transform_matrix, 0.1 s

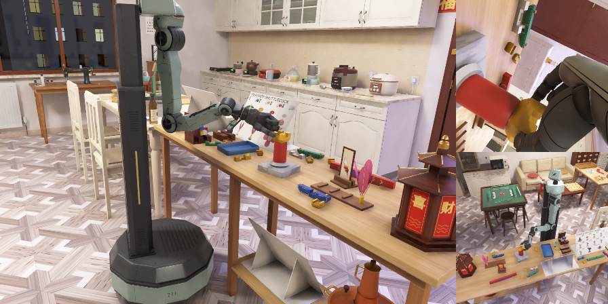R 477 -400 168, 37 -88 -31, 90 42 -14, 32, tips 20 21 148, 20 93 150, 8 52 79, -13 50 69. Base. Camera -231 -1714 556, 32 89 -31, 94 -33 2
matrix: -0.251 0.896 0.366 0.477 0.231 0.423 -0.876 -0.400 -0.940 -0.135 -0.313 0.168; gripper: 0.032; thumb: 0.020 0.021 0.148; index: 0.020 0.093 0.150; middle: 0.008 0.052 0.079; ring: -0.013 0.050 0.069
base: 0.000 0.000 0.000

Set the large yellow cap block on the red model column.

matrix: -0.250 0.896 0.366 0.477 0.230 0.422 -0.877 -0.401 -0.940 -0.135 -0.312 0.169; gripper: 0.017; thumb: 0.022 0.038 0.146; index: 0.022 0.075 0.147; ring: -0.013 0.050 0.070
